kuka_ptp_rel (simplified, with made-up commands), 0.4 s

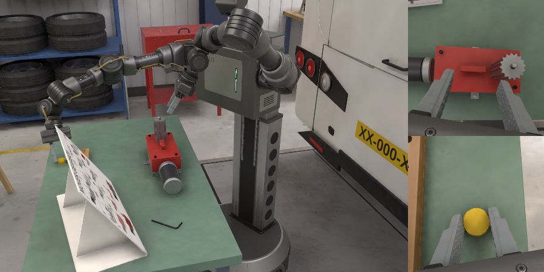R joints 89 22 -124 29 -42 54 -129, 743 -317 860, 18 50 -85, 94 -34 0, 31. L joints 128 12 -96 133 -63 -3 -4, 422 3 1081, 39 -32 -86, -64 -77 0, 54. Torso joints 690. Base. Camera 1262 1070 1633, -62 -65 -45, -72 69 -1

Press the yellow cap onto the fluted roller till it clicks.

R: PTP_REL {A1 -0.09, A2 -0.15, A3 -0.23, A4 -0.33, A5 0.18, A6 0.30, A7 0.08}
R: GRIP(0.0)
L: PTP_REL {A1 -0.23, A2 16.53, A3 -1.81, A4 6.24, A5 -0.53, A6 3.88, A7 -10.42}
